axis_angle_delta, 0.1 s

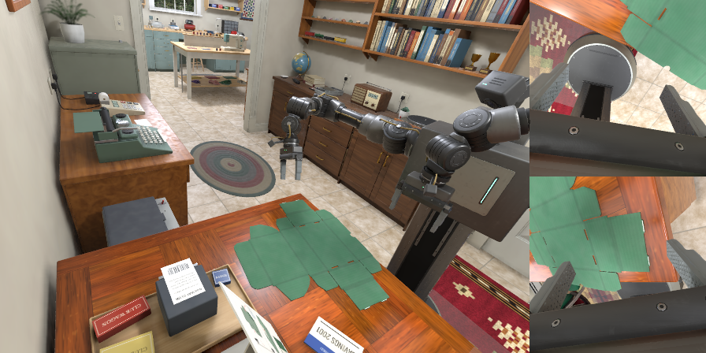R 401 -504 120, 30 44 -85, -27 -81 -52, 110. L 382 -51 225, 0 0 -100, 0 -100 0, 110. Base. Camera 1151 62 668, -62 -59 -52, -73 67 13

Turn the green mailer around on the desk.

right position: 2.5 2.5 -0.9; rotation: 0.43 -0.31 0.85 3.5
left position: 0.0 0.0 0.0; rotation: -0.78 0.45 0.43 0.1
